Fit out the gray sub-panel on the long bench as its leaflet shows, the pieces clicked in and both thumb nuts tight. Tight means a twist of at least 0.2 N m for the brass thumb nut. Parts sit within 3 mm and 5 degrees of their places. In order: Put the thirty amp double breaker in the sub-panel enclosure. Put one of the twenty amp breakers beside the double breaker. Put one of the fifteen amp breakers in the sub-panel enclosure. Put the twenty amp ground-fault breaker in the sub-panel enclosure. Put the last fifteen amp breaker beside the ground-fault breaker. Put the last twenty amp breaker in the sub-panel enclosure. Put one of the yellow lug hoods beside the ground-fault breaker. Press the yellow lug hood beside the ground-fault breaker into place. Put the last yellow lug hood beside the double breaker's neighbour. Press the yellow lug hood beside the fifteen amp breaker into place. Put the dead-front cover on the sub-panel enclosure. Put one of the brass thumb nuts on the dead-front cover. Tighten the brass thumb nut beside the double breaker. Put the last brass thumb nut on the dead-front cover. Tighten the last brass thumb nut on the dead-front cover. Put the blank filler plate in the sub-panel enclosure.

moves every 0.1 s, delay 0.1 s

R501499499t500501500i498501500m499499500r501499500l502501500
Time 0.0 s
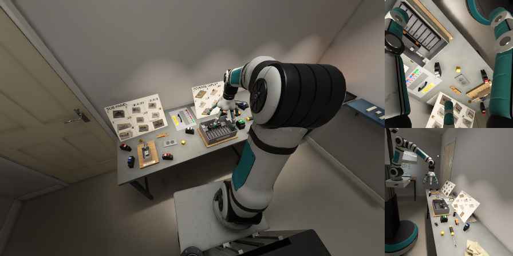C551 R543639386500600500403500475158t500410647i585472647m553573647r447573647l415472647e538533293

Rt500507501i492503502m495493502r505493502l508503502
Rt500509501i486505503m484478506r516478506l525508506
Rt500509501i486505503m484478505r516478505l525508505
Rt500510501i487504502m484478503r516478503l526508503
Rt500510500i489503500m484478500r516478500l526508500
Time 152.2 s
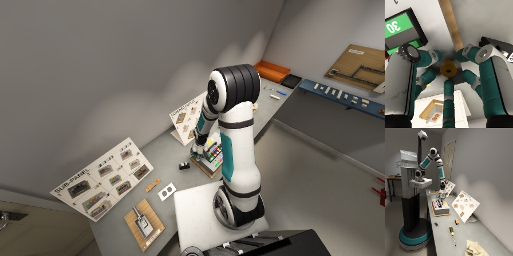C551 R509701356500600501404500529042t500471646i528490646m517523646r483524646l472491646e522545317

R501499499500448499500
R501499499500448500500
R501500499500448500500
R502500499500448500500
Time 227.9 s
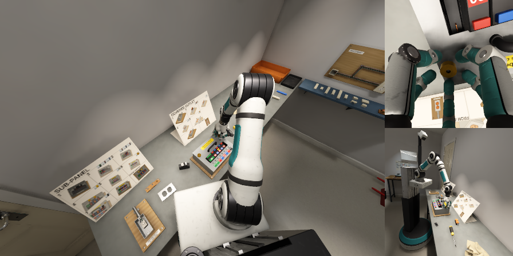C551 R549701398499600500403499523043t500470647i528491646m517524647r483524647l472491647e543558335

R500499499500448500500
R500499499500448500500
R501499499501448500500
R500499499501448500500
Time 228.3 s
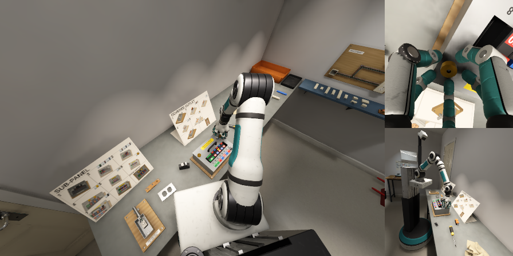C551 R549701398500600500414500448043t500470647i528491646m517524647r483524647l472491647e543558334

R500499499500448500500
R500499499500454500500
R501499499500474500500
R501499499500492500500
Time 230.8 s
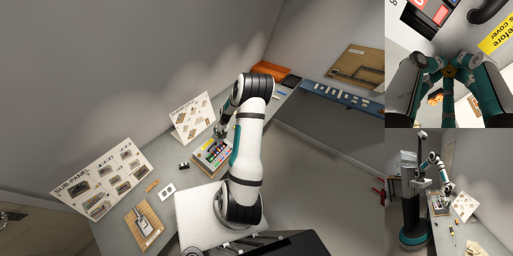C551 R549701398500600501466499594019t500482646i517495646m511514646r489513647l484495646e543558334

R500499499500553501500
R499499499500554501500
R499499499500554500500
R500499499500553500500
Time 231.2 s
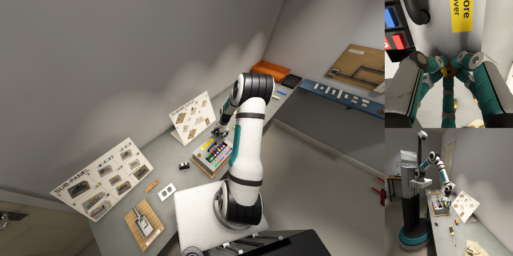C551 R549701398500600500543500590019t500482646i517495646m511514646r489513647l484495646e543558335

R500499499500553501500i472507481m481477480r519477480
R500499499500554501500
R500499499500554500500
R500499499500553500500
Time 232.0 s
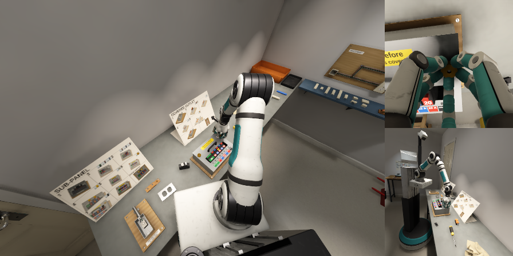C551 R549701397500600500590500456019t500482646i517494646m511514646r490514647l484495646e543559335

R500499499500553500500
R500499499500553500500
R500499499500552500500
R501499499500536500500
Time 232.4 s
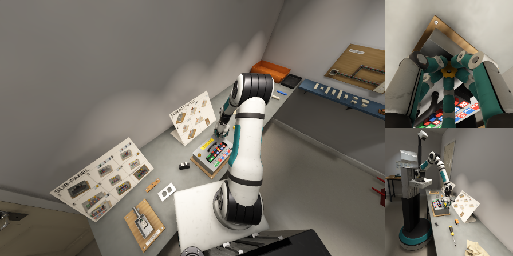C551 R549702397500600500533500406019t500482646i517494646m511514646r490514647l484495646e543559335

R501499499501515500500r519477480l528507481
hold
R500499499500500500500
hold
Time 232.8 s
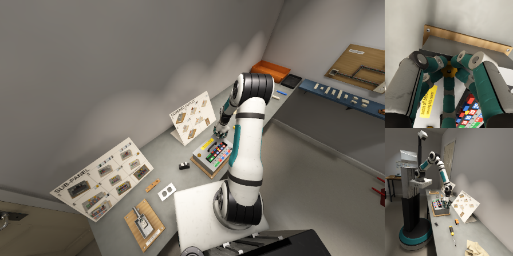C551 R549702398500600501510501401019t500482646i517494646m511514646r490514647l484494646e543559335

Rt500518489i476506484m483480483r515479483l524508484
R501499499500499500500t500508496i489503494m493491494r506491494l511503494
R501499499500497500500t500499500i500500501m500499500r499500500l500499500
R500499499500496500500i501500500m501500500
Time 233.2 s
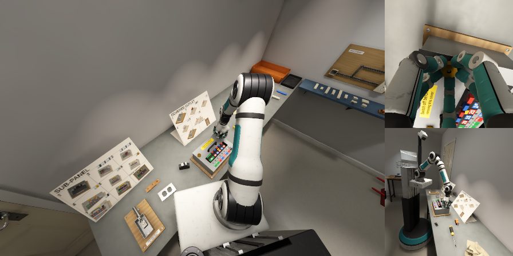C551 R549701398500600500512500401020t500482647i518494646m511514647r490515647l483494647e543559335

R500499499500496500500m501500500r500501500l500500499
R500500499500496500500t500500499i500500499m500500499l500500499
R501500499500495500500t500498499i501499499m501501499r500502499l498500499
R501499499501480500500t500494499i505497499m504505499r496506499l493499499
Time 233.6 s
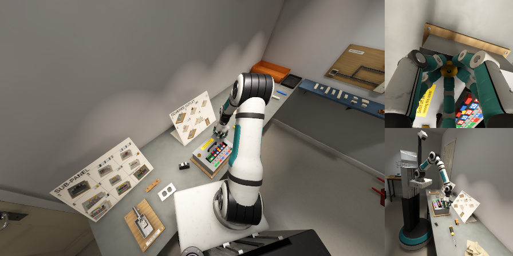C551 R549701398500600500518500402024t500480646i520494647m512516647r489516647l482493647e543559335

R500499499501461500500t500490500i510496500m506508500r494508500l489497500
R500499499500450500500t500493500i508497500l491498500
R500499499500448500500t500496501i504499501m502504501l495499501
R501499500500448500500r499501500
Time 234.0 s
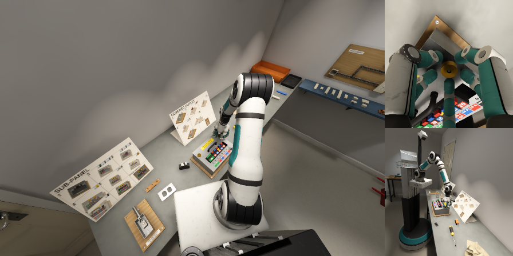C551 R549701398500600500568500427041t500471646i528491646m517523646r484523647l472491646e543558335

R501499499500448500500r499500500
R500499499500448500500l501500500
R500499499500448500500
R500499499500448500500
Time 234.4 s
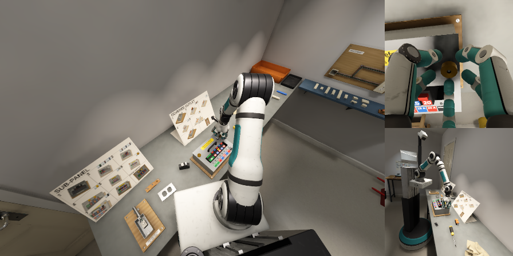C551 R549701398500600500600500495043t500470647i528491647m517524647r483524647l472491647e543559335

R501499499500448500500
R501499499500448500500
R500499499500448500500
R500500499500448500500
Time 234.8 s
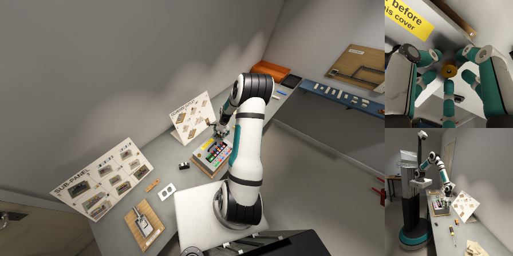C551 R549701398500600500575500566043t500470647i528491647m517524647r483524647l472491647e543558335

R500500499500448500500
R501499499500448500500
R500499499500448500500
R500499499500448500500
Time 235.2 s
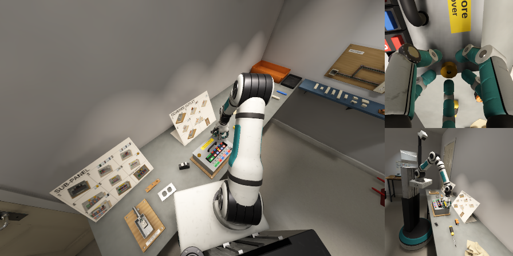C551 R549701398500600500508500600043t500470647i528491647m517524647r483524647l472491647e543559335

R500499499500448500500
R501499499500448500500
R501499499500448500500
R500499499500448500500
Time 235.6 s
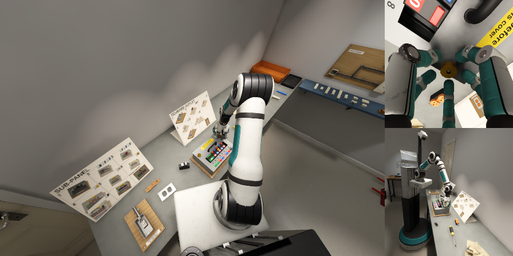C551 R549701398500600500436500577043t500470647i528491647m517524647r483524647l472491647e543559335

R500499499500448500500
R500499499501448500500
R500499499501448500500
R500499499500448500500
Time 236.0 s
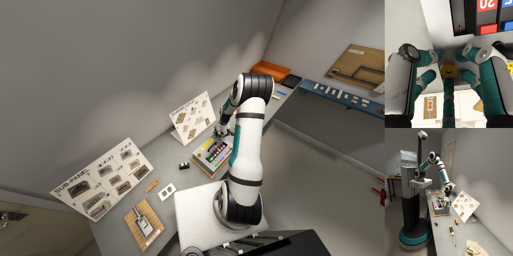C551 R549701398500600501401500511043t500470647i528491647m517524647r483524647l472491647e543558334

R501499499500447500500
R501500499500447500500
R500500499500448500500
R500499499500448500500
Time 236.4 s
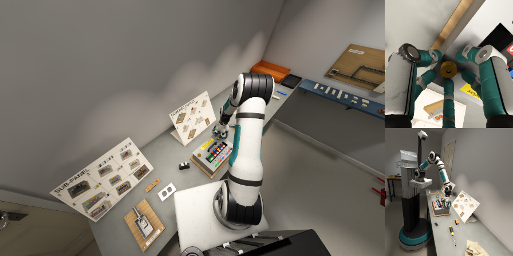C551 R549702398500600500428500431043t500470647i528491647m517524647r483524647l472491647e543559335

R500499499501450500500
R501499499501467500500
hold
hold
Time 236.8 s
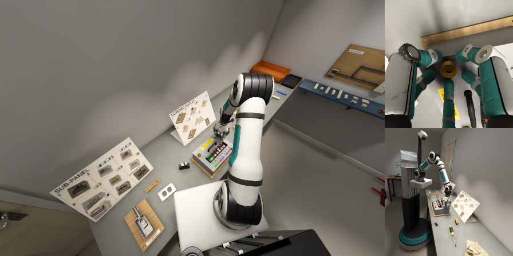C551 R549701398500600500469500405043t500470647i528491647m517524647r483524647l472491647e543558335

hold
R500499499500502500500t500504500i497501500m498497500r502497500l503501500
R500499499500503500500t500507500i493502500m496494500r504494500l506502500
R500499499500504500500t500510500i491503500m494491500r506492500l509503500
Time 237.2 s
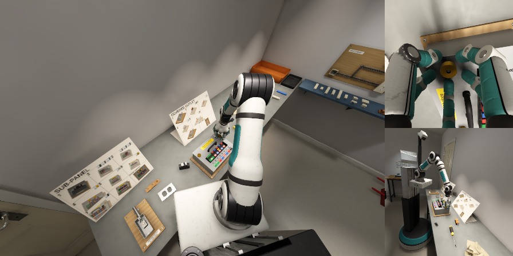C551 R549701398500600500467500406037t500474647i526492647m515521647r484522647l475492647e543558335

R500499499500507500500t500511500i489503500m493490500r507491500l511503500
R500499499500524500500t500506500i494502500m496495500r504495500l510503500
R500500499500543500500t500501499i494502499m498497499r504495499l506502499
R500500499500552500500t500506497i493503496m494493495r504493496l506502496
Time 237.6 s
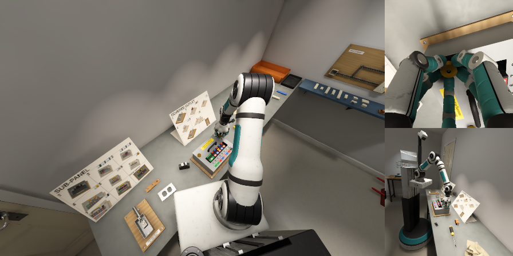C551 R549701398500600500444500417023t500481648i519494648m512515648r489516648l482494648e543558335

R501500499500553500500t500514492i482506489m487484488r510484489l516505489
R501500499500553501500t500522487i473509481m482477480r516477481l526508481
R501499499500554501500t500523486i471509479m481475478r518475478l528509479
R500499499500554500500
